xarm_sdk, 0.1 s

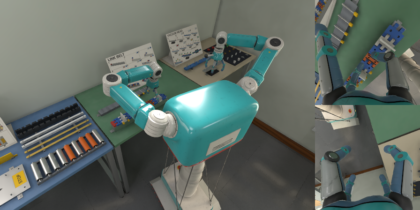R 374 -362 249, -1 -2 -100, 58 -81 1, 96, tips 0 -55 123, 55 0 123, 0 54 123, -55 0 123. L 456 97 140, 23 1 -97, 4 -100 0, 28, tips 0 20 123, 96 0 109, 0 -21 123, -96 0 109. Base. Camera -410 527 951, 63 -35 -70, -47 -88 2
right.set_servo_cartesian([374.1, -362.2, 249.3, 179.4, 1.0, 35.7])
right.set_gripper_position(648)
right.move_thumb(0.0, -55.2, 123.2)
right.move_index(55.2, 0.0, 123.3)
right.move_middle(0.0, 54.3, 123.3)
right.move_ring(-54.6, 0.0, 123.5)
left.set_servo_cartesian([456.5, 97.2, 140.0, -179.8, -13.3, 2.3])
left.set_gripper_position(186)
left.move_thumb(0.0, 20.2, 123.2)
left.move_index(95.8, 0.0, 109.0)
left.move_middle(0.0, -20.8, 123.1)
left.move_ring(-96.0, 0.0, 108.6)
base.move(0.0, 0.0, 0.0)

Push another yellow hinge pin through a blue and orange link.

right.set_servo_cartesian([373.4, -362.3, 249.5, 179.4, 1.0, 35.7])
right.set_gripper_position(649)
right.move_thumb(0.0, -54.9, 123.2)
right.move_index(55.5, 0.0, 123.4)
right.move_middle(0.0, 54.2, 123.1)
left.set_servo_cartesian([474.0, 110.9, 145.6, -179.7, -13.2, 3.9])
left.set_gripper_position(184)
left.move_thumb(0.0, 20.5, 123.3)
left.move_index(96.6, 0.0, 108.6)
left.move_middle(0.0, -21.0, 123.0)
left.move_ring(-95.3, 0.0, 109.2)
base.move(-1.1, 0.0, 0.0)
